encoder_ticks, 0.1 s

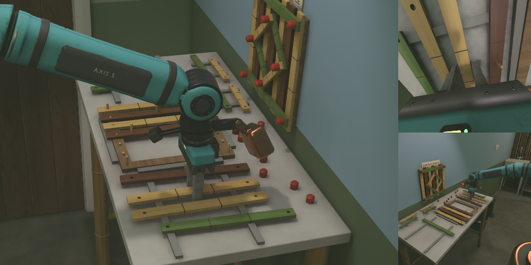R joints 26 18 93 0 68 -7, 744 -335 22, 0 0 -100, 33 94 0, 33. Camera 56 -1249 853, 52 68 -52, 81 -58 4
2345,2258,3109,2048,2823,1972,33

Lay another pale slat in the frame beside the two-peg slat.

2345,2258,3109,2048,2824,1972,0
